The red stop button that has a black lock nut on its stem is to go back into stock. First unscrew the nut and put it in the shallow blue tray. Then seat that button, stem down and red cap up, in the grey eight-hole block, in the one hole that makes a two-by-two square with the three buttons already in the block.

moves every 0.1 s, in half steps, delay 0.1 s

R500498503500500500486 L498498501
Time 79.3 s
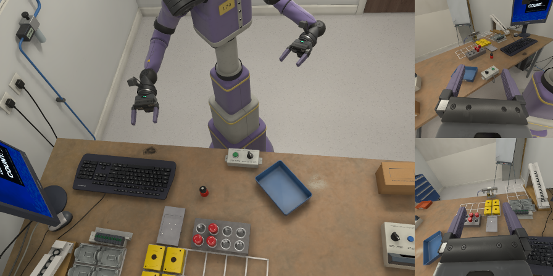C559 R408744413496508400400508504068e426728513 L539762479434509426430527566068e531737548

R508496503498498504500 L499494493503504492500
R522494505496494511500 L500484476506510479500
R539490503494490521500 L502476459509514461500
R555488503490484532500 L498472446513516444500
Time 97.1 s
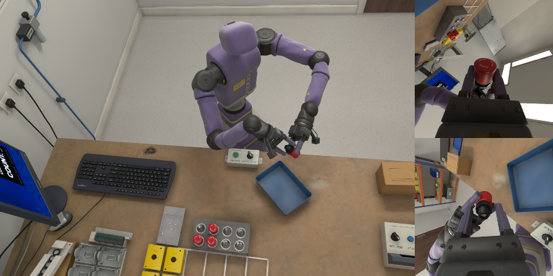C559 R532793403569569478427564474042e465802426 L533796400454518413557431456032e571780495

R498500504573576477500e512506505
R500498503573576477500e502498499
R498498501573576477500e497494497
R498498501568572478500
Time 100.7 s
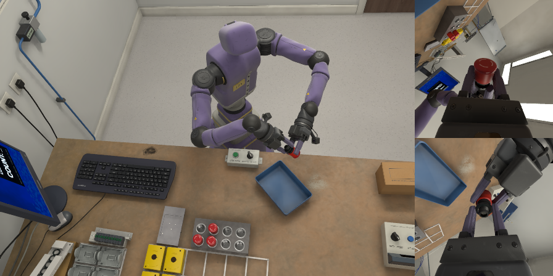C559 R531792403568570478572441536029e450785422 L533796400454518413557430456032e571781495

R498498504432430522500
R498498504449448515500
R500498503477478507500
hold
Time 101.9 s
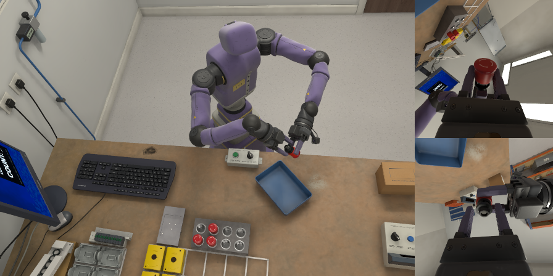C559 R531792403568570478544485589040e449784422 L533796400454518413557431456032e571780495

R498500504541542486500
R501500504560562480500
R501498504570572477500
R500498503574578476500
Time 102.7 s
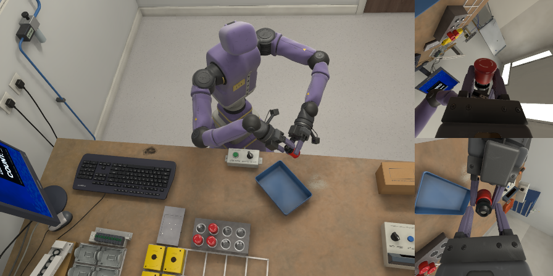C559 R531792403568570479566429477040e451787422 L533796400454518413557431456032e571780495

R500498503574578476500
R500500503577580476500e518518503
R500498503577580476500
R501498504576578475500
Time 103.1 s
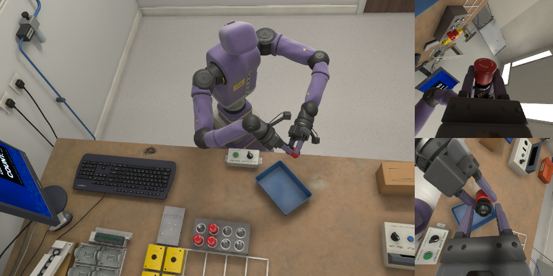C559 R531792403568570479518456412040e453790422 L533796400454518413557431456032e571780495

R500498503574578476500
R498498504575578477500
R498500504575578477500
R501500504576578475500
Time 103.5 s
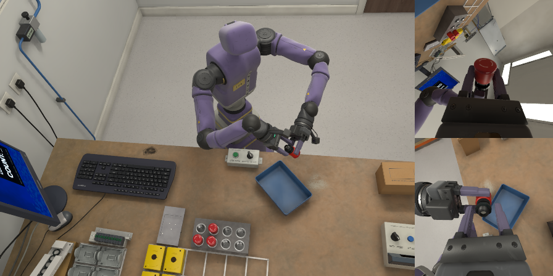C559 R531792403568570479458513410040e455792423 L533796400454518413557431456032e571780495

R501498504576580475500
R500498503575580477500
R500498503575578477500
R500500503575578477500
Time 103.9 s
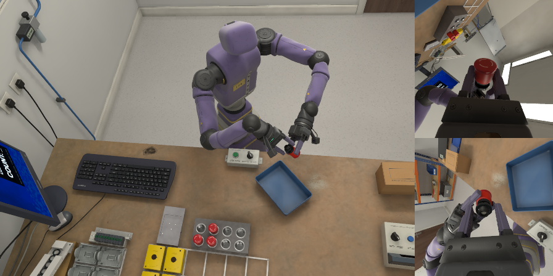C559 R531792403568570478427562472040e458796424 L533796400454518413557431456032e571780495

R500498503575578477500
R498498504574578476500e529520509
R498500504574578476500
R501498504573576477500
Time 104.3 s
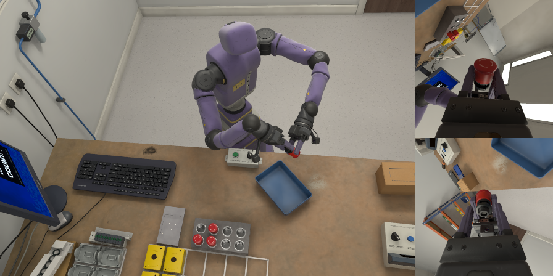C559 R531792403568570478448567553040e462800425 L533796400454518413557431456032e571781495

R500498503568570478500
R500498503549550484460
R500498503523524493500
hold
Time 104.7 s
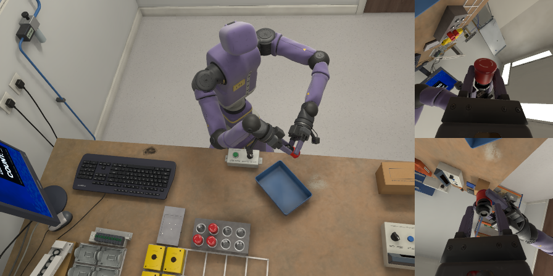C559 R531792403568570479489539591031e467803427 L533796400454518413557431456032e571780495

hold
R498498504484484506500
R498498504458458512500
R500498503439436518500
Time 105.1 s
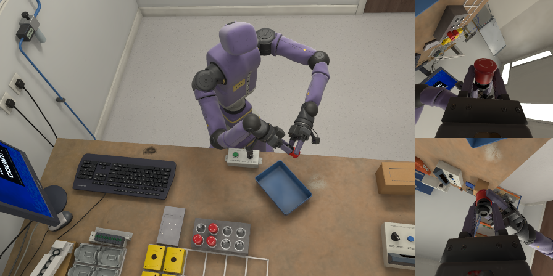C559 R531792404568570478480546586029e467802427 L533796400454517413557431456032e571781495

R498498501429426522500
R497498503425424523500
R498498504423422524500
R498498504423422524500
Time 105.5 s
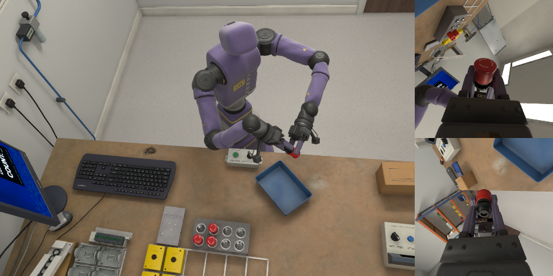C559 R531792403568570479435571527029e462799425 L533796400454518413557431456032e571781495

R500498503423422524500
R500498503423422524500
R498498504425422523500
R498498504425422523500
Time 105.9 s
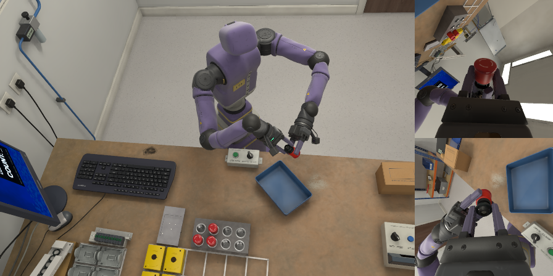C559 R531792404568570479432549445029e458795423 L533796400454517413557430456032e571781495

R500498503423422524500
R500498503423422524500
R498498501425422523500
R497498503425422523500
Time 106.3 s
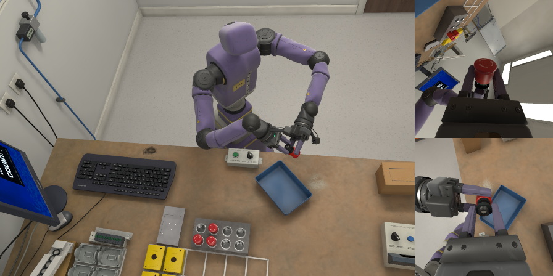C559 R531791404568570478477492403029e455791422 L533796400454517413557430456032e571781495

R498498504423420524500
R500498503423420524500
R500498503425422523500
R498498504425422523500
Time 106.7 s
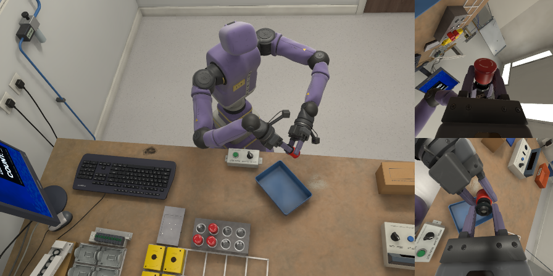C559 R531791404568570478539441429029e452788422 L533796400455518413557430456032e571780495

R498498504423422524500
R500496503423420524500
R500498503425420523500
R497498503425422523500
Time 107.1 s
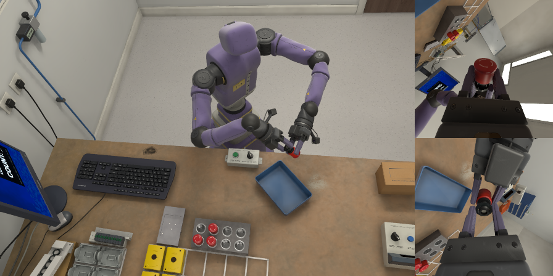C559 R531791404568570478573431506029e450786422 L533796400455518413557431456032e571780495

R498498504423422524500
R500498503426424524500
R500498503432430522500
R498498504451450516500
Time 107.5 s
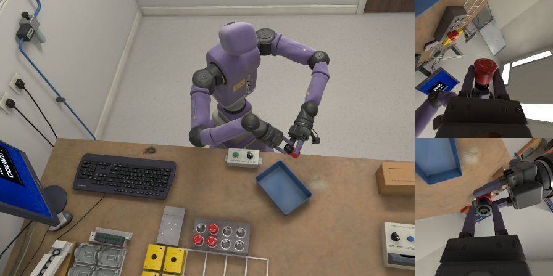C559 R530791404568570478556469577029e449784422 L533796400455518413557431456032e571780495

R498498504477478507500
hold
hold
R500498503500500500511
hold
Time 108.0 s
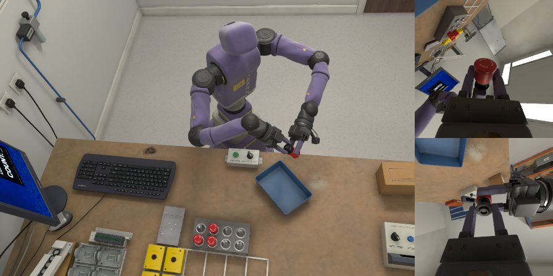C559 R530791404568570478544485589029e449783422 L533796400454518413557431456032e571781495

hold
hold
R500498503504504499500
R500498503528528492500
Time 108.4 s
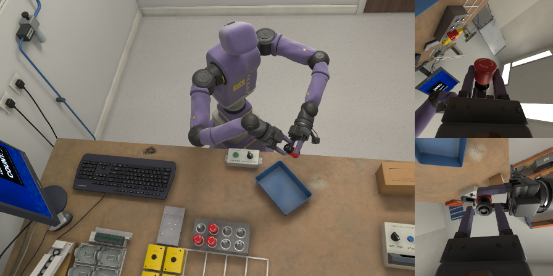C559 R530791404568570478544485588040e449783422 L533796400454518413557431456032e571781495

R500498503552554484500
R500498503565570478500
R500500506574576476500
R500500506576578475500
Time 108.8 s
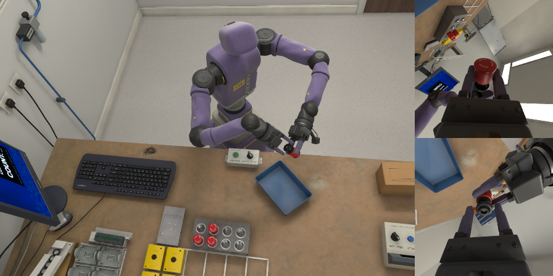C559 R530791404568570478570447548040e449784422 L533796400454518413557431456032e571781495

R500498503574578476500
R500498503575578477500
R500498503577578476500
R500500503576578475500
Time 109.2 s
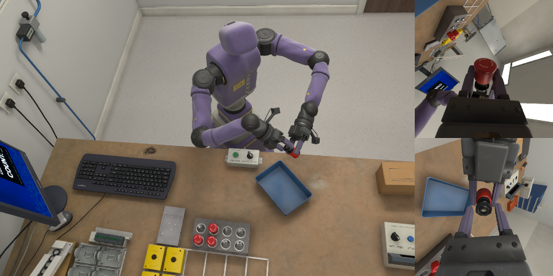C559 R530791404568570478563430466040e451786422 L533796400454518413557431456032e571780495

R500500503576578475500e515520503
R498498504574578476500
R498498504575578477500
R501498504577578476500
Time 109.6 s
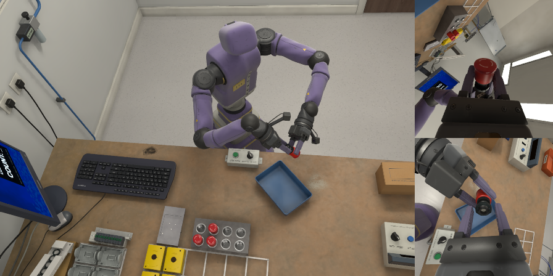C559 R530791404568570478511461408040e452790422 L533796400454518413557431456032e571780495

R501498504576580475500
R500500503574580476500
R500498503575578477500
R500498503575578477500
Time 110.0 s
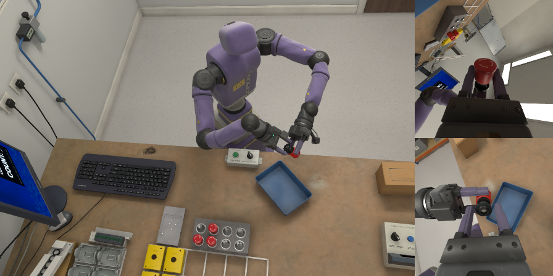C559 R530791404568570478451521415040e455792423 L533796400454518413557431456032e571780495

R500498503574578476500
R498500504576578475500
R498500504577578476500
R500498503575578477500
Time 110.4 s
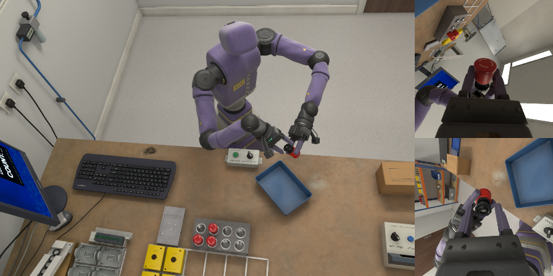C559 R530791404568570479427566482040e457795423 L533796400454518413557431456032e571780495

R501498504575580477500e529518509
R501498504575578477500
R500500503574578476500
R500500503570574477500
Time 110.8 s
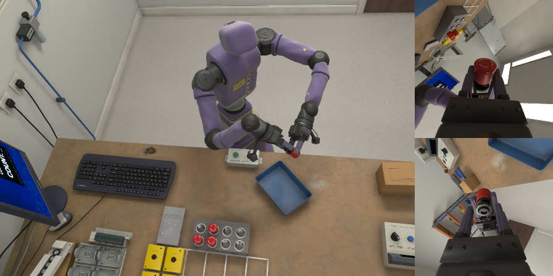C559 R530791404568570478454564561040e462799425 L533796400454518413557431456032e571780495

R500498503562562481460
R500498503536536490500
R498498504510512497500
R498498504
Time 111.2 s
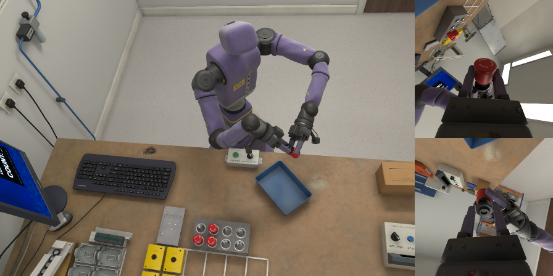C559 R531791404568570478489538592029e466802427 L533796400454518413557431456032e571780495

hold
hold
R500498503496494501500
R500498503474472509500
R498498504448446516500
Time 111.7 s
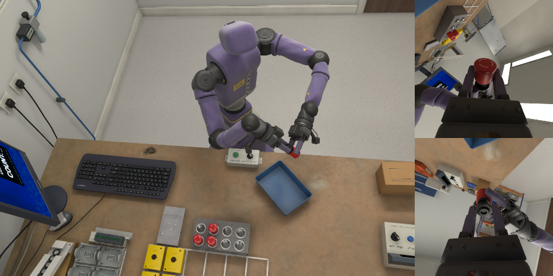C559 R530791404568570479488540591029e466802427 L533796400455518413557431456032e571780495

R497498503433432520500
R497496503426424524500
R498496504423422524500
R498498504425422523500
